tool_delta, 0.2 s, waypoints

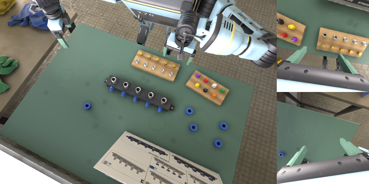R -337 636 535, 0 100 0, -5 0 100, 110. L 168 683 438, 1 100 0, -91 1 42, 103. Base. Camera 1628, -1 93 37, 100 1 0

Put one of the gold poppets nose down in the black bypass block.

L500500507500500500460 B500500500
